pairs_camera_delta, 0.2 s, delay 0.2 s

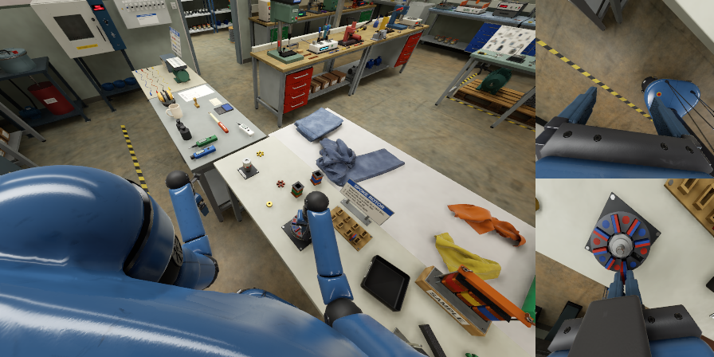R 161 217 767, 0 62 78, 99 13 -10, 8. L -328 135 827, -2 57 82, 88 39 -26, 94. Base. Camera 862, 0 -62 -78

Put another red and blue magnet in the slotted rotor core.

R: position x=+1 y=+2 z=+3 rotation rx=+0.1 ry=+0.1 rz=+0.1 grip=-8 | L: position x=+0 y=+0 z=+0 | base forward=+0 left=+0 turn_left=+0.0
